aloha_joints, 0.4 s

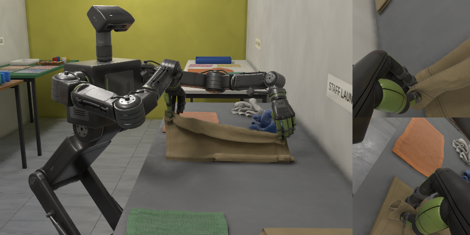R joints 81 5 -70 110 97 -75 -14, 255 129 150, -1 -1 -100, -45 89 0, 0, tips 16 32 124, 21 48 125, 8 48 126, -13 47 122, -28 49 110. L joints 81 36 -67 50 95 -67 -52, 665 277 89, 12 8 -99, -55 84 -1, 1, tips 15 -37 125, 21 -54 127, 1 -50 127, -12 -47 122, -27 -49 110. Torso joints 326. Base. Camera 1234 -1195 539, -57 79 -24, 81 58 -1
[1.409, 0.633, -1.167, 0.873, 1.662, -1.175, -0.901, 0.01, 0.015, -0.037, 0.125, 0.021, -0.054, 0.127, 0.001, -0.050, 0.127, -0.012, -0.047, 0.122, -0.027, -0.049, 0.110, 1.414, 0.092, -1.216, 1.917, 1.693, -1.318, -0.241, 0.00, 0.016, 0.032, 0.124, 0.021, 0.048, 0.125, 0.008, 0.048, 0.126, -0.013, 0.047, 0.122, -0.028, 0.049, 0.110, 0.326, 0.000, 0.000, 0.000]

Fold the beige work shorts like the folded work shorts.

[1.444, 0.579, -1.228, 0.809, 1.696, -1.147, -0.908, 0.00, 0.019, -0.071, 0.109, 0.019, -0.033, 0.117, 0.005, -0.038, 0.121, -0.012, -0.047, 0.122, -0.027, -0.049, 0.110, 1.414, 0.092, -1.216, 1.919, 1.694, -1.318, -0.239, 0.00, 0.018, 0.063, 0.111, 0.019, 0.030, 0.116, 0.005, 0.037, 0.120, -0.012, 0.048, 0.122, -0.028, 0.049, 0.110, 0.326, -0.009, 0.016, -0.001]
